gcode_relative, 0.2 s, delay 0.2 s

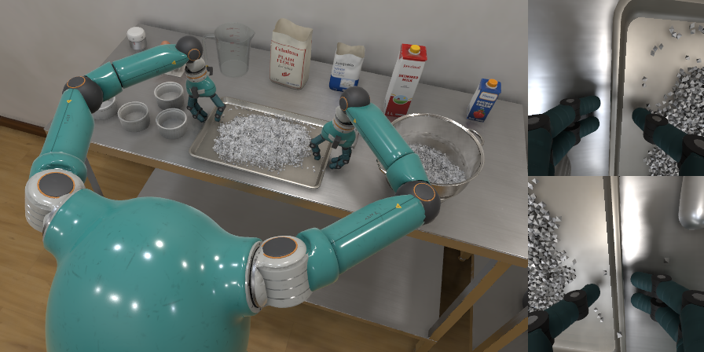R 547 -239 919, 1 17 -99, -1 -99 -17, 30, tips 0 -25 145, 12 23 146, -12 22 146. L 601 138 920, 0 -17 -98, -3 -98 17, 31, tips 0 25 146, 12 -23 146, -12 -24 146. Camera -303 -300 1866, 60 17 -78, 30 -95 2

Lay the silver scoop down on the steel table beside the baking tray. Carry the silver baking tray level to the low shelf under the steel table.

T1 G91 G1 X-0.3 Y-0.1 Z3.6 A0.0 B0.0 C0.0 S22.4
T1 M100 (index) 0.0 -2.1 0.1
T1 M100 (middle) 0.0 -1.9 0.0
T2 G91 G1 X-0.5 Y-0.1 Z2.1 A0.0 B0.0 C0.0 S20.4
T2 M100 (thumb) 0.0 -1.0 0.0
T2 M100 (index) 0.0 2.5 -0.7
T2 M100 (middle) 0.0 2.2 -0.8
